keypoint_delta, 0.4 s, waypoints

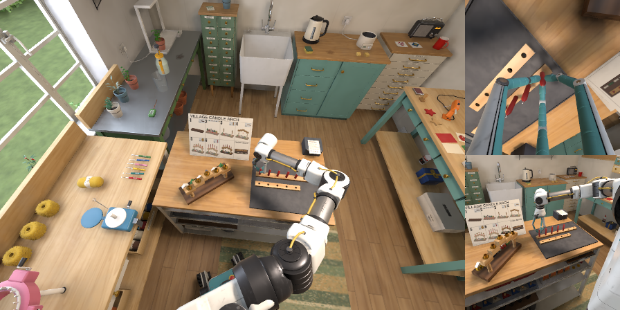R 185 1099 620, 0 100 0, -17 -1 99, 10, tips 0 -11 199, 10 6 200, -10 6 200. Base. Camera 1175, 0 83 56, 100 0 0

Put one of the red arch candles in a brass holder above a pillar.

R499478500499500509502500490t500505498i493497498m508496497 B500500500
